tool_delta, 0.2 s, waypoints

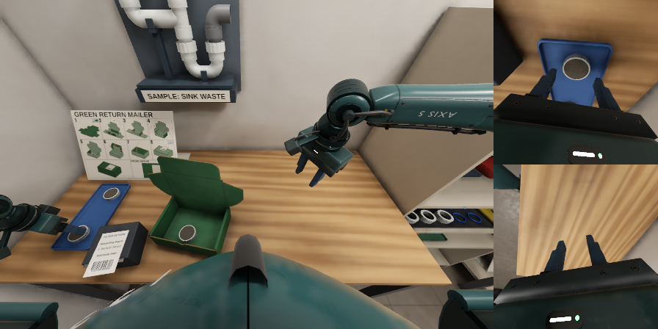R 160 330 289, -4 99 10, -56 -10 82, 40. L -581 534 233, 4 98 22, -98 0 18, 71. Base. Head 0 45. Camera 584, 0 71 71, 100 0 0

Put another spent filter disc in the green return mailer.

R500500500 L504500516 B500501500 E497500
